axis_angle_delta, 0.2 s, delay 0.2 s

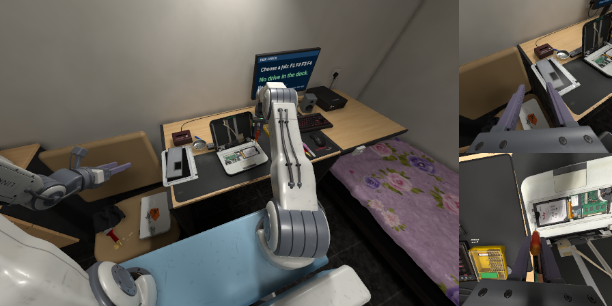R 823 -418 119, 1 -1 -100, 23 97 -1, 19. L 712 244 253, 71 -33 -62, -42 -91 0, 45. Camera 233 -27 726, 62 -23 -75, -34 -94 0

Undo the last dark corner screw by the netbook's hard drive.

right position: -0.2 0.1 -0.4; rotation: 0.00 0.01 1.00 61.8; gripper: 0.0
left position: 0.0 0.0 0.0
